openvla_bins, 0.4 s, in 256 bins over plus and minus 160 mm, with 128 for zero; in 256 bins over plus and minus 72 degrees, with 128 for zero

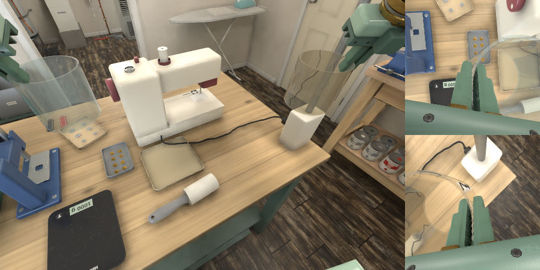R 319 -152 412, 4 35 93, 100 5 -7, 5. L -332 -105 337, -10 29 95, 98 -15 15, 4. Base. Head -14 46. Camera 553, 0 -70 -72

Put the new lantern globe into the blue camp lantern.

128 128 128 128 128 128 0 128 128 128 128 128 128 0 125 158 130 128 128
